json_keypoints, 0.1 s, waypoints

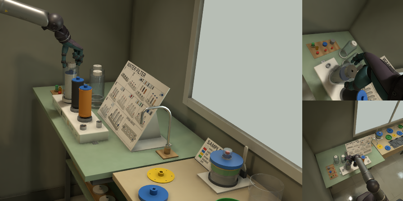R 595 120 239, -2 -1 -100, 91 42 -2, 67, tips 15 6 125, 24 88 126, 6 88 125, -10 41 64, -21 39 59. Base. Camera 90 -1597 744, 46 82 -35, 89 -46 8
{"arm": {"points": [596.9, 121.2, 358.8, 555.4, 101.6, 239.8, 634.0, 137.9, 237.9], "thumb": [14.9, 6.2, 124.6], "index": [24.0, 87.8, 125.6], "middle": [6.1, 87.9, 125.0], "ring": [-9.8, 41.1, 64.0], "little": [-21.2, 39.4, 58.6]}, "base": [0.0, 0.0, 0.000]}

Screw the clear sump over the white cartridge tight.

{"arm": {"points": [595.8, 121.5, 361.2, 583.0, 79.9, 241.4, 608.6, 162.1, 241.0], "thumb": [14.8, 6.5, 124.6], "middle": [6.1, 87.3, 125.0], "ring": [-9.8, 40.1, 65.5], "little": [-20.8, 39.4, 58.6]}, "base": [0.2, 0.1, 0.000]}
